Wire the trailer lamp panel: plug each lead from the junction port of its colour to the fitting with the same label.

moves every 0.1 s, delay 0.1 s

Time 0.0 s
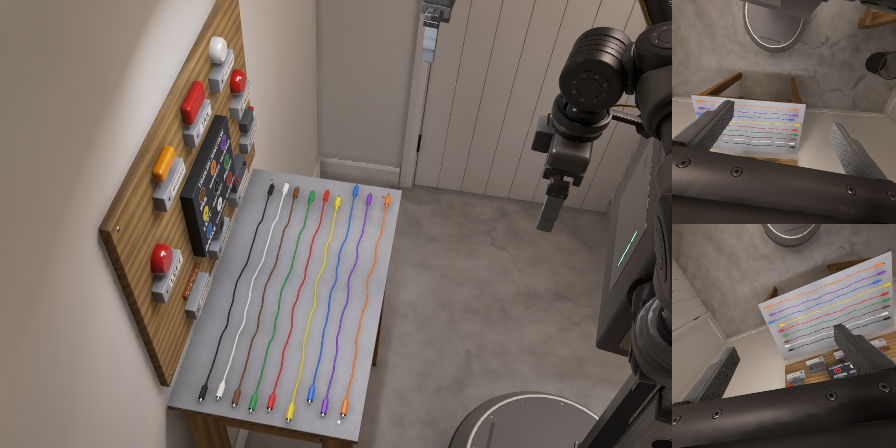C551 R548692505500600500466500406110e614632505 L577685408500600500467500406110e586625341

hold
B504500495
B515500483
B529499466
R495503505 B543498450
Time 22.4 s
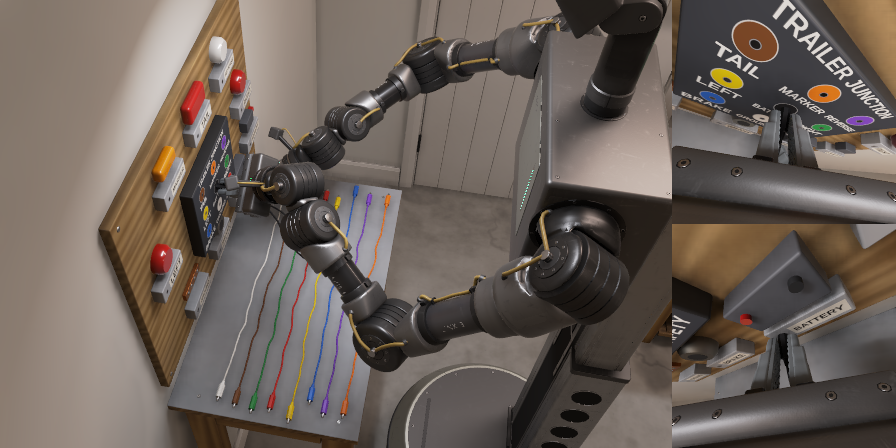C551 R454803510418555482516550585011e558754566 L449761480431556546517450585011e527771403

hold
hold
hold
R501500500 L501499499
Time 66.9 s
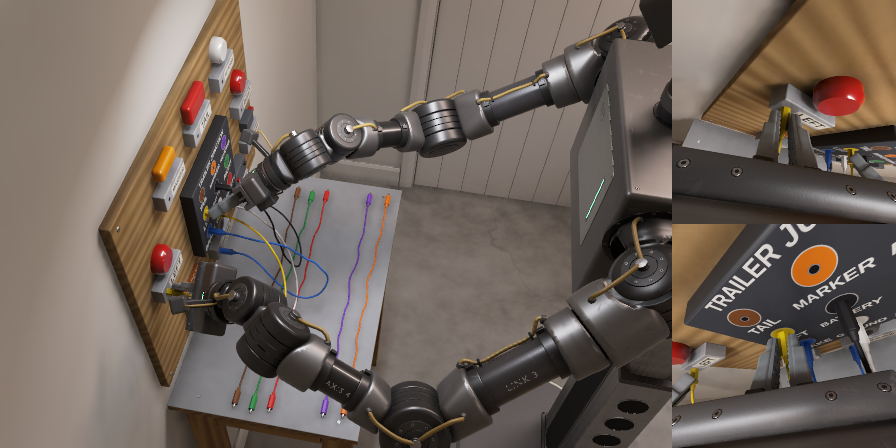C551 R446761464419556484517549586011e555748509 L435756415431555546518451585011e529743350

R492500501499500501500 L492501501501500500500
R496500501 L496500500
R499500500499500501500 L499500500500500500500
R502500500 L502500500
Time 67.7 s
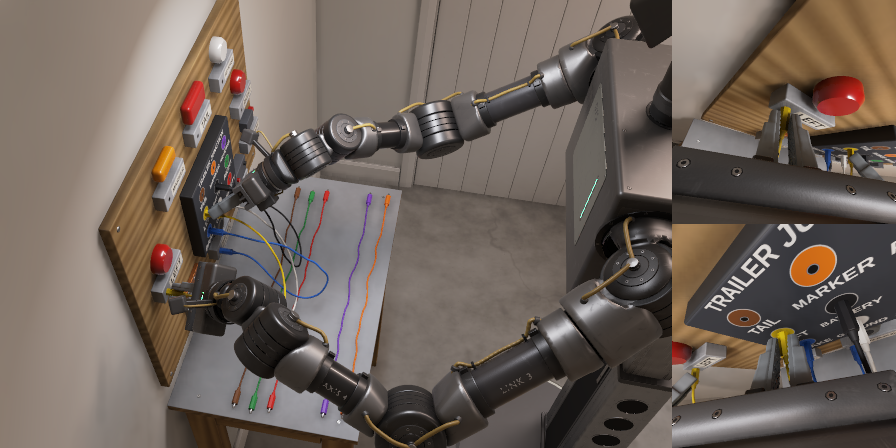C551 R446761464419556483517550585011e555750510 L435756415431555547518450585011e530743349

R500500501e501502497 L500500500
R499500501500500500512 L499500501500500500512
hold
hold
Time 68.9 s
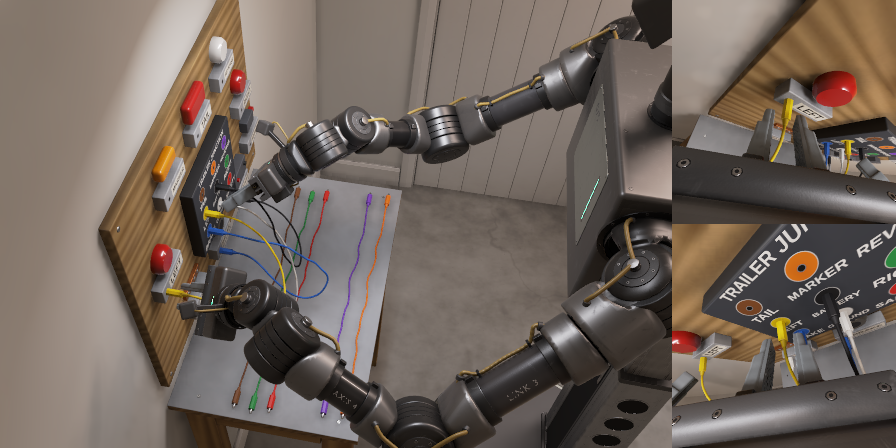C551 R455757466418555483516550585023e560756512 L441753411431555547518450585023e532744344

R551491515500502499500e529533489 L521504481499499499500
R553496518501504499500e531534487 L525507479498496499500
R545511522502510499500 L528516478495491499500
R531527524503515498500 L529525481492486500500
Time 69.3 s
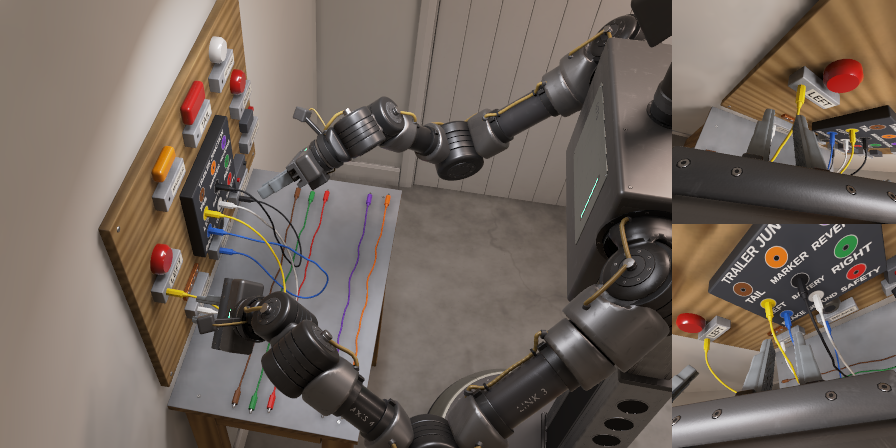C551 R470753470418556484518550585023e570767509 L447753405431556546517451585023e537746337

R514541524503519497500 L526531487490482499500
R502548524503519497500 L521533492490481499500
R495551523504520497500 L518533495491481499500
R494551521504520497500 L518535495491481499500
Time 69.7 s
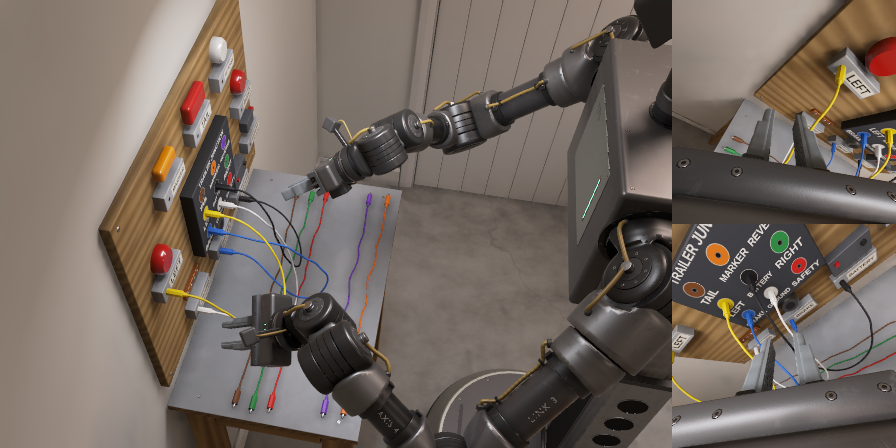C551 R481765479419558505538546581023e571764530 L459764398424560523497461592023e543752335

R498549521505519496500 L520537496492480499500
R502548524505519495500 L520539498493480499500
R507547528506519494500 L521543502494480499500
R511545530506519493500 L520545505495479499500
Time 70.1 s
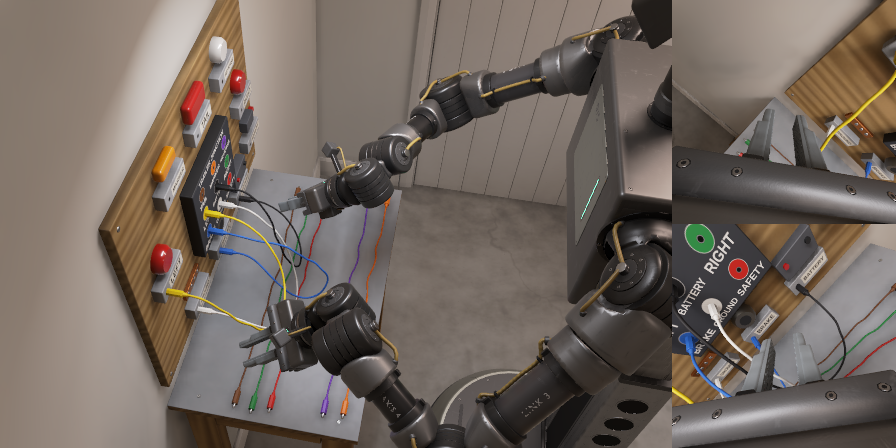C551 R479785488426560529560539570023e565755535 L466778396422562497473470592023e545759342

R516543532506518491500 L521549508497479499500
R519542533506517490500 L521551510498479500500
R523540536507517490500 L521553511499480500500
R525538537507517490500 L520554513499479500500
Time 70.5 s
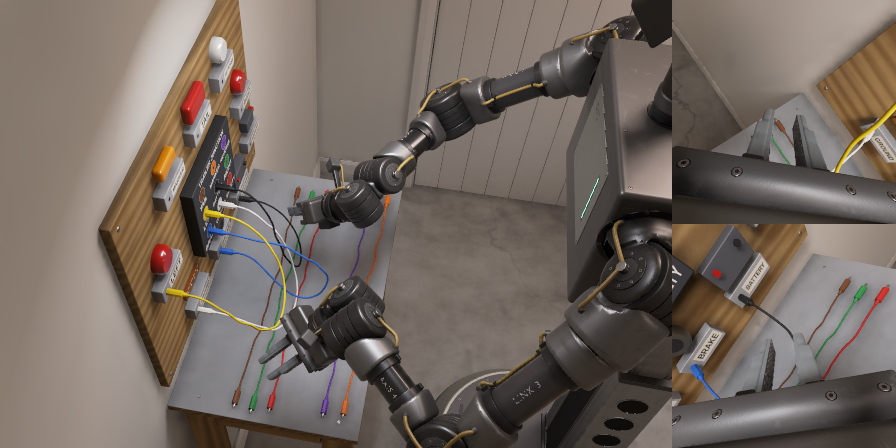C551 R484801501442564550578527556023e566758532 L474796399427562473449475582023e545762349

R526537538506517489500 L517552514499480498500
R525536539506518490500 L513550515498480497500
R522535540505518491500 L506545512497481495500
R518532539504518492500 L500538510495482493500
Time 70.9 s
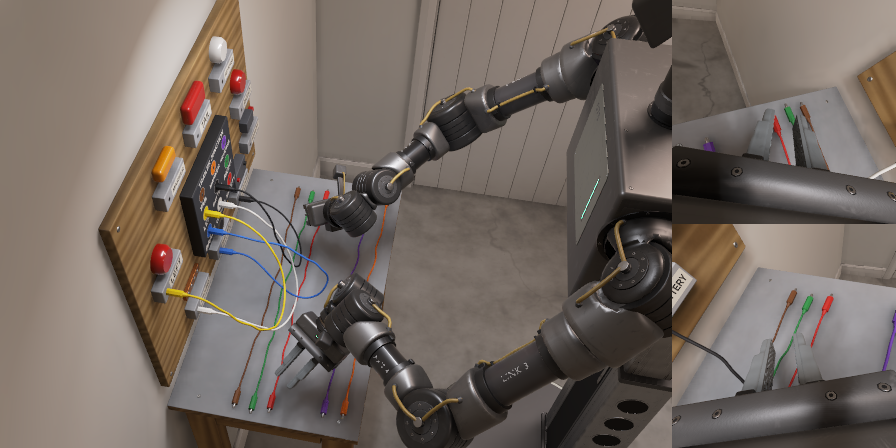C551 R494816515464565567592511538023e570763529 L480816404438563453428477566023e543766364

R512526537503517493500 L491527507494485490500
R508521532502516495500 L484518506493488488500
R504515525501512498500 L482510504494491489500
R502511518500509499500 L486506502495494491500
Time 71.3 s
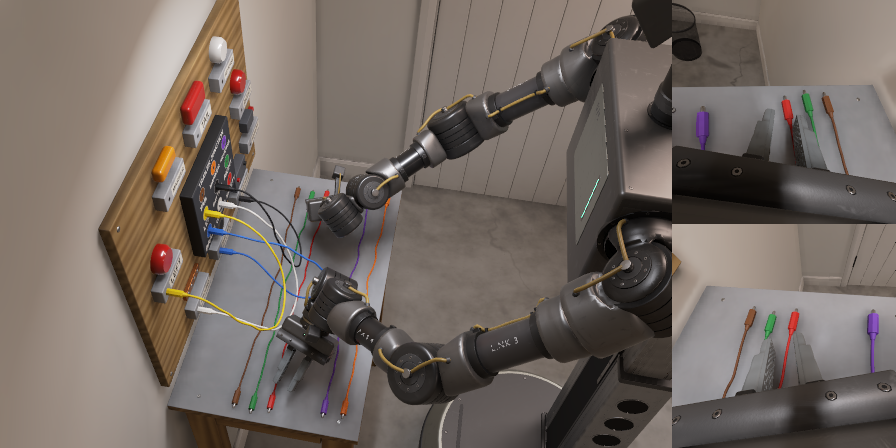C551 R499826529486564575599501517023e570765524 L477828407456564437414491551023e540764385

R501505510500505499500 L493502500497497495500
hold
hold
hold
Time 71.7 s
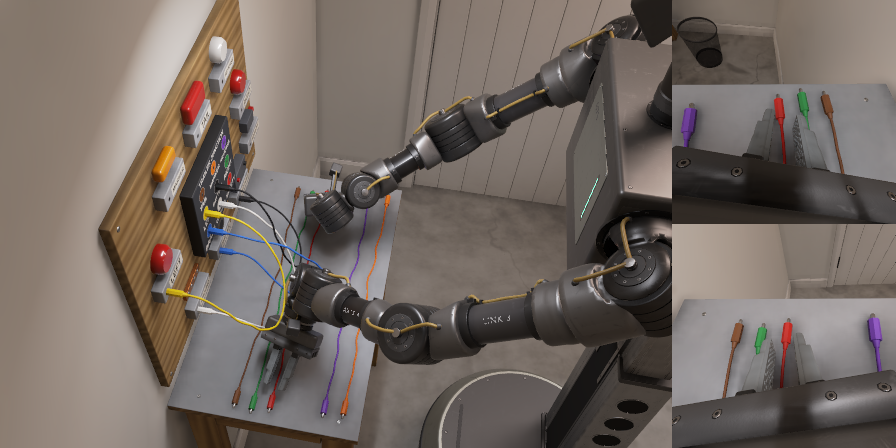C551 R500829534494564576600499508023e568764522 L474829408465564431411500545023e537759396

hold
R499504509500500501500 L497504492
R499508517500501501500 L495508485501501500500
R500513518 L495513483
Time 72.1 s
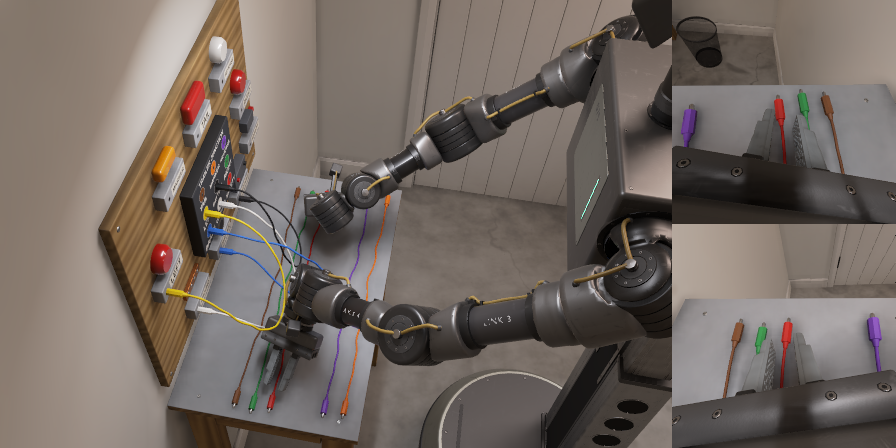C551 R500829534494564576600499508023e568764522 L474829407465564432411500546023e537759396

R500514510 L497515489
R500512503 L499513496
R500508501 L500507500
L500503501
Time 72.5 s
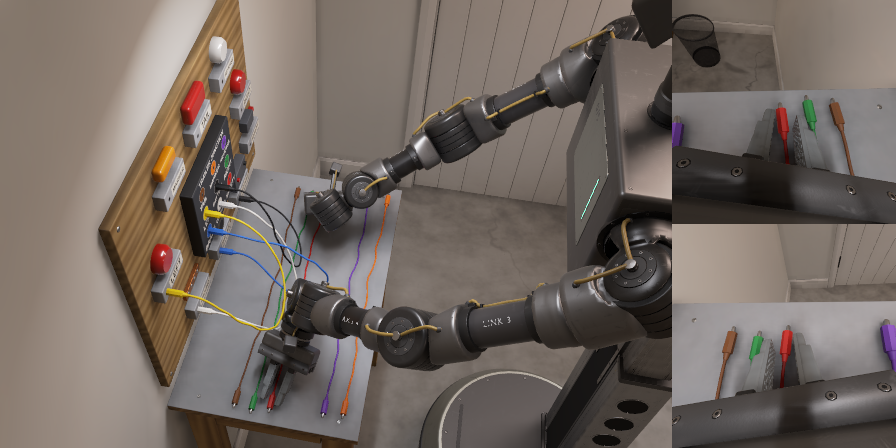C551 R500834539494564576600500507023e568764521 L472835402465565432411500546023e537759395

hold
hold
R500502500500500500492 L500503501500500500492
hold
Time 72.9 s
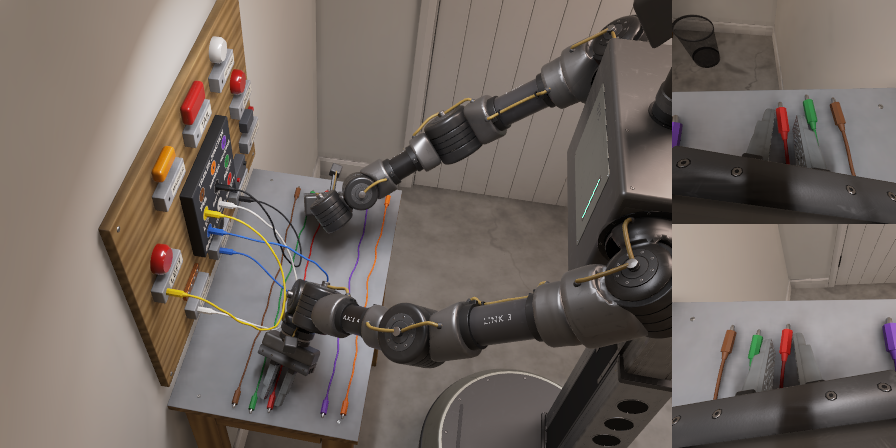C551 R500835539494564577600500507023e568763520 L472835402464564432411500546023e537758396

hold
hold
hold
R498502501499500500485 L499503500501500499485
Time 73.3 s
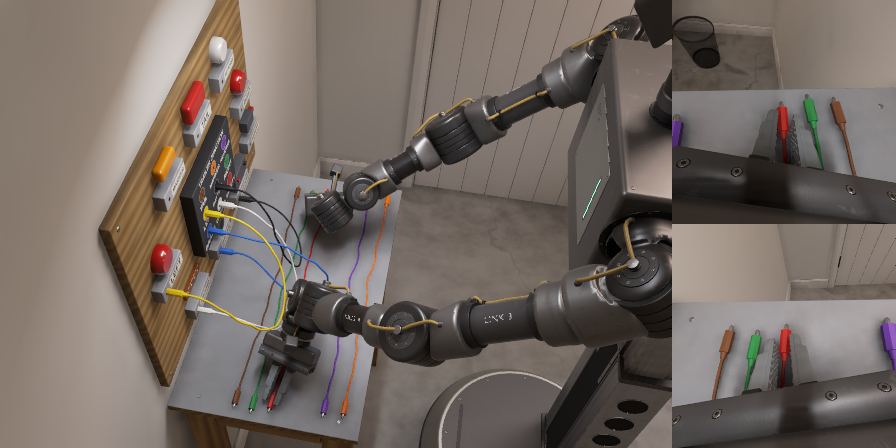C551 R500835539494564577600500507015e568764520 L472835402464564432411500546016e537758396

hold
hold
L499503500
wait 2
R502492497500498501500 L503494504501502500500
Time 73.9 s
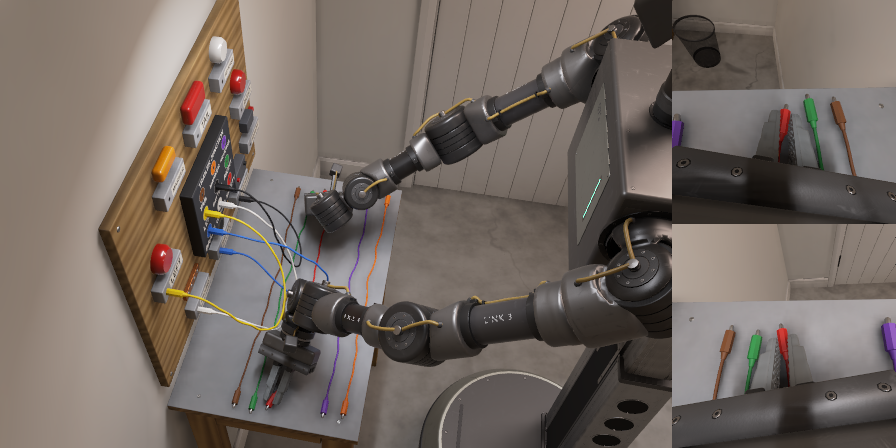C551 R500835539494564576600500507011e568764520 L472835402465564432411500546011e537758396

R506484493500496502500 L506486508501504501500
R516481491499493504500 L511483512502509502500
R526485490499489505500 L516486514502514503500
R535489490499485506500 L521492515502518504500
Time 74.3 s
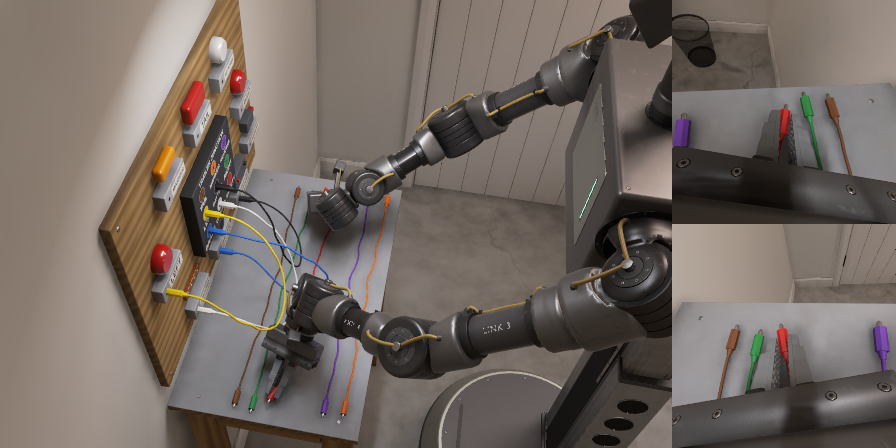C551 R501831537489565575599503512011e572766528 L474831405460565435414498551011e538761389

R536490490499483507500 L522495518503520504500
R532487490498482507500 L523493521503520503500
R527483490498482506500 L524490524503520502500
R521475489497481505500 L525484527503520502500
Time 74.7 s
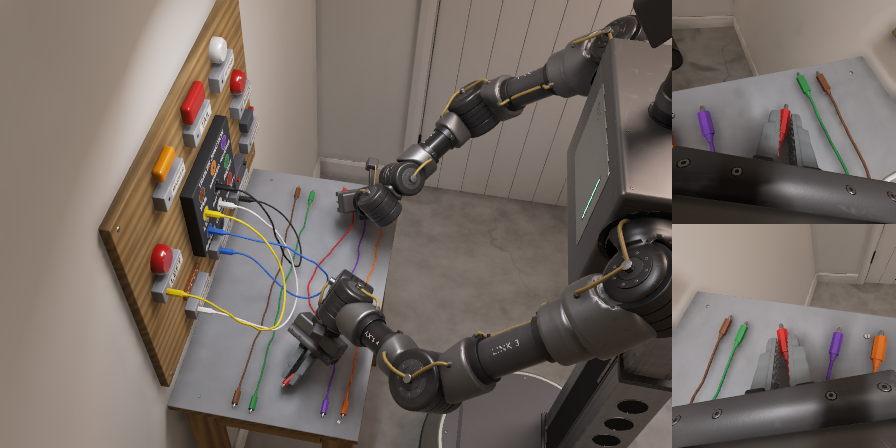C551 R514826533467564570594512532011e584767547 L482828412443565450429492570011e542766377

R517470489497481504500e506475538 L527480530504521502500
R513464489498480503500e504471536 L528474532504521502500
R510460489498479503500 L528472535504521502500
R507457488498479503500 L528470535503521502500
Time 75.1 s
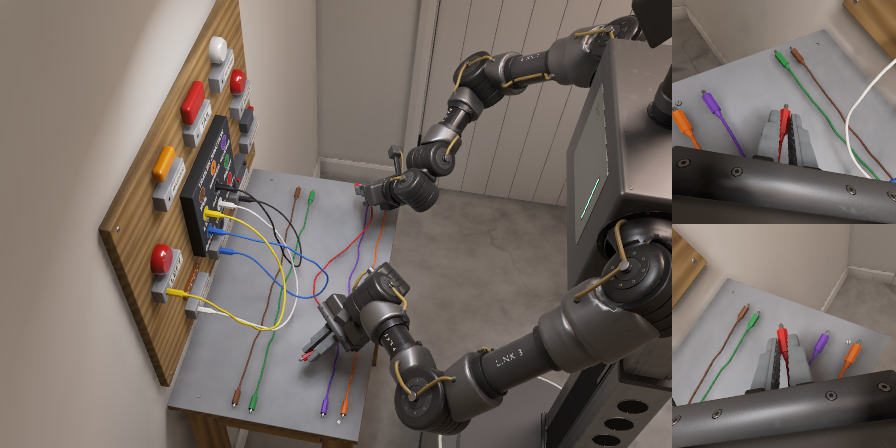C551 R521817529450564559584518551011e588758562 L491822421431565468448487585011e544767370

R505456489498479503500 L529469536503521502500
R504457489498480502500 L528469535503520501500
R504459490499481502500 L526471533503518501500
R504467491499485502500 L522477526502515501500
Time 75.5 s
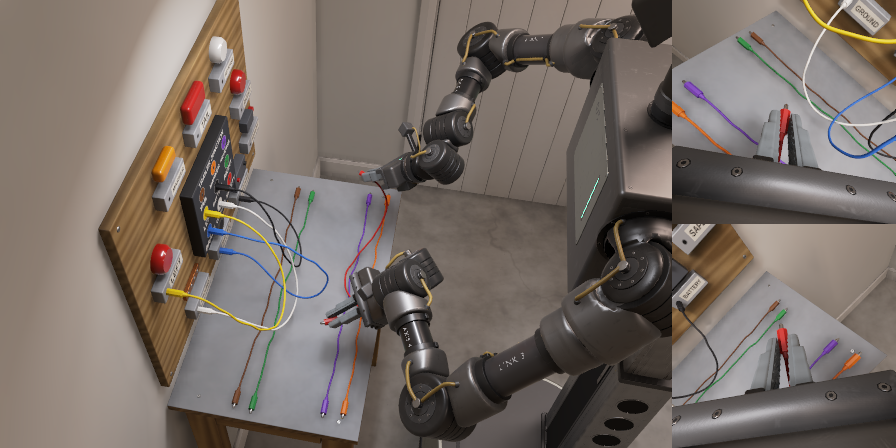C551 R524799525432563539564523574011e591748573 L503809436423564493477482596011e546769368

R503475494499489502500 L517483519502511501500
R501486497499494501500 L508491511501506501500
L502496505
L500499501500501500500
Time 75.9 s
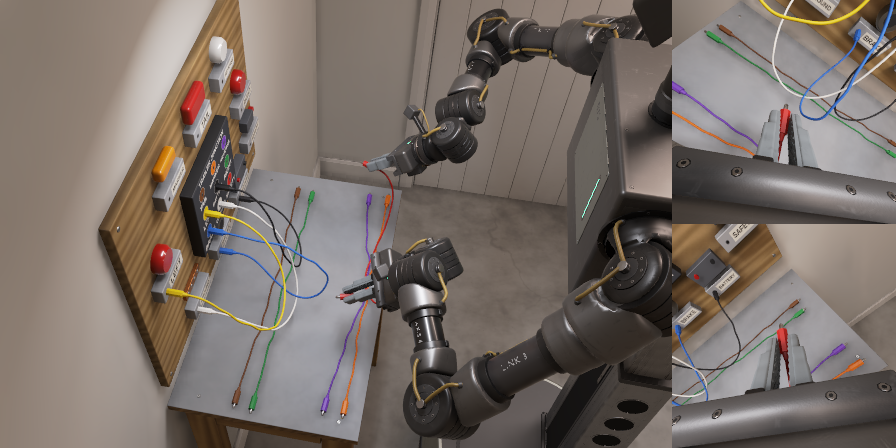C551 R525789522426562526551525582011e595744578 L510802444423563507492479598011e547770369

L500500499
hold
R500500499 B502500500
B511500500
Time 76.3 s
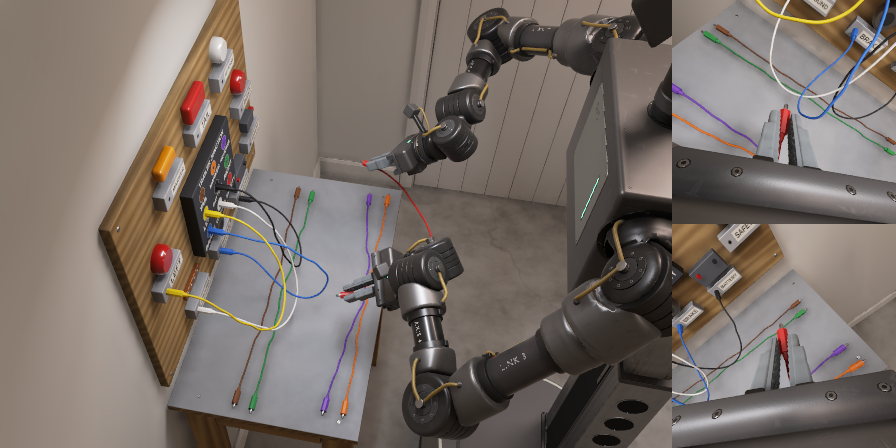C551 R525789522426562526550526583011e595744579 L510802444423563508493479598011e547770369

B525500500
B536500500
B536500500
B525500500
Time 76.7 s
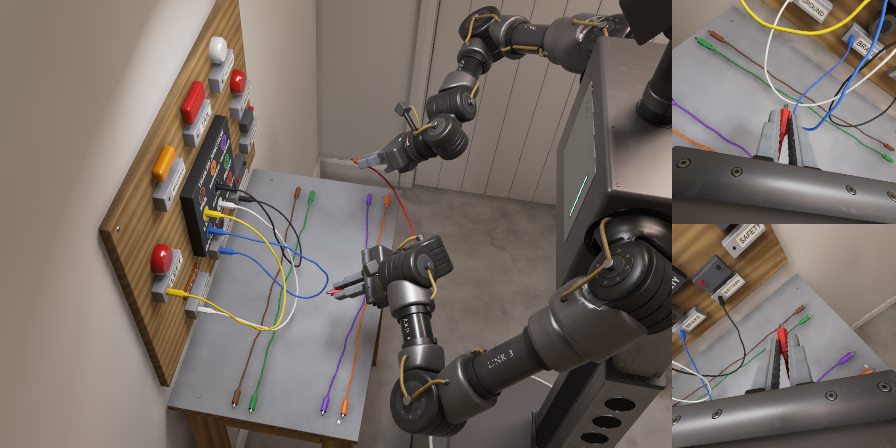C551 R517788523426561526550526583011e587744580 L503801446422563508493479598011e538770371

hold
hold
hold
hold
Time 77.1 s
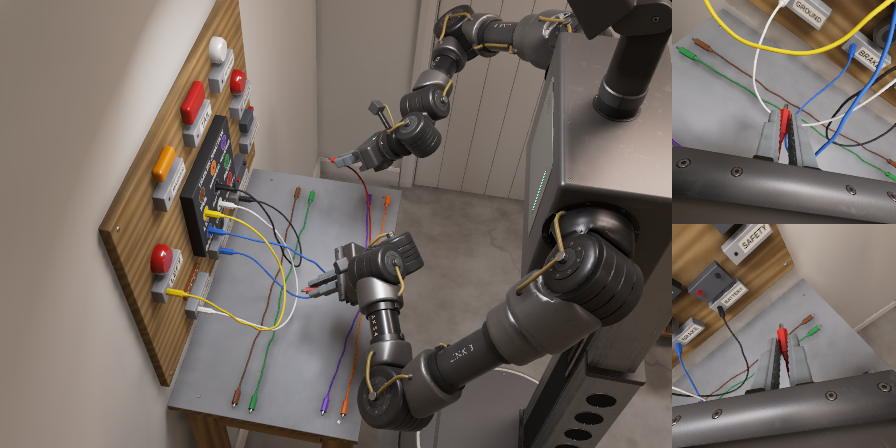C551 R508789526426563526551525582011e580744582 L493803448423564508493480598011e532770372

hold
hold
hold
hold
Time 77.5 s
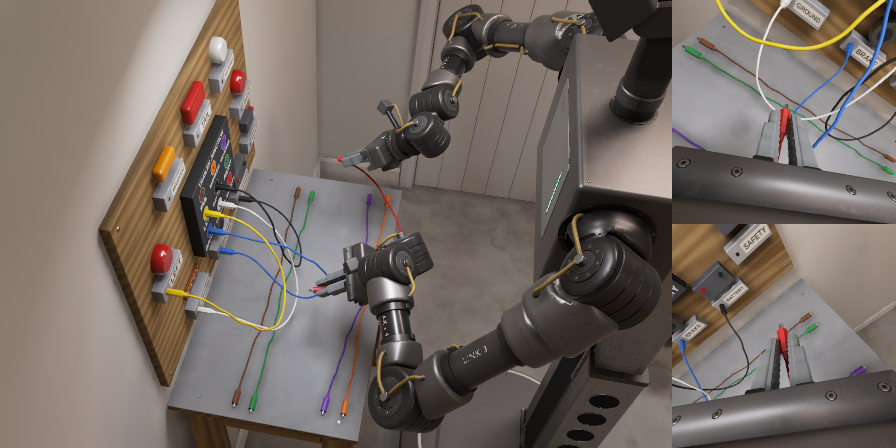C551 R511788525426562526550526583011e581744582 L496801447423563508493479598011e532770372

hold
hold
hold
hold
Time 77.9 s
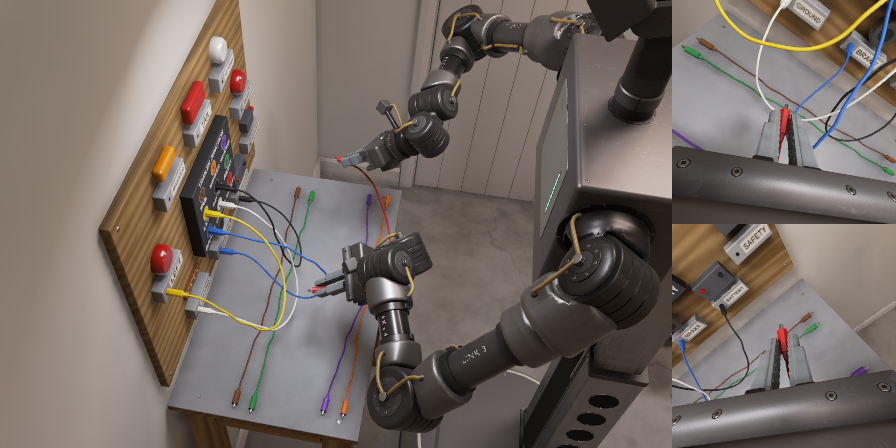C551 R511788525426562526550526583011e581744582 L496802447423563508493479598011e532770372

R490501504498497500500 L497494512501502500500
R484501507496494501500 L498484524502504500500
R477501512494491503500 L498475538504507500500
R472501515492489504500 L498471546505508500500
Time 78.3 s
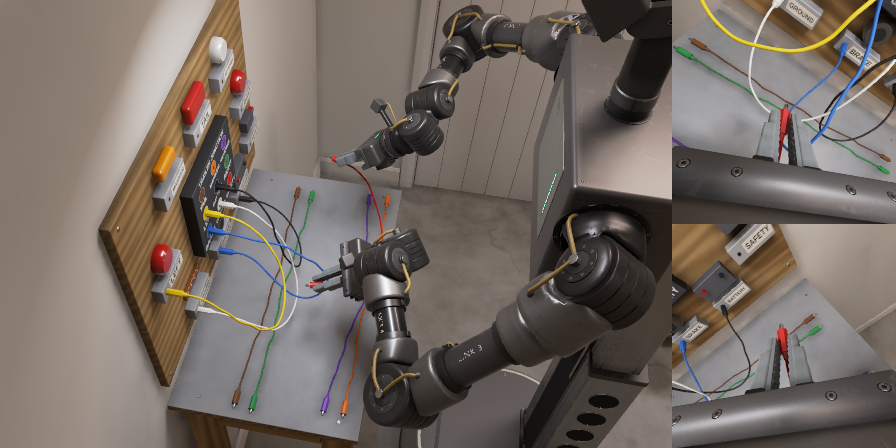C551 R508789526425562524549526583011e583745583 L495801450423563509495479598011e532770375

R466500517491488504500e513485514 L495468551505509500500
R464502517491488503500 L493468551505509499500
R464501516491488503500 L490468551505510500500
R464500514492488503500 L487469549505509500500
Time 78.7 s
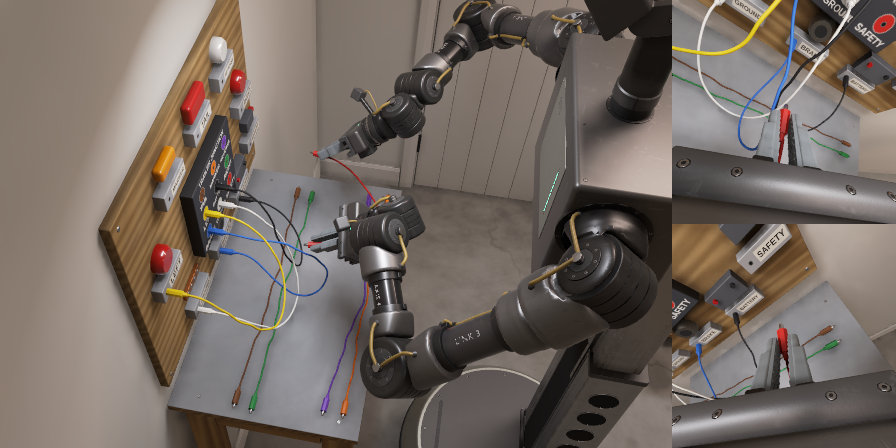C551 R496790532420560505534538586011e588740587 L493788469425563522506473596011e530768388

R463499512493489503500 L477471546504508500500
R463499509494491502500 L469476542504507499500
R464498505495494501500 L457483533503505500500
R467497501497496501500 L450490523502503500500
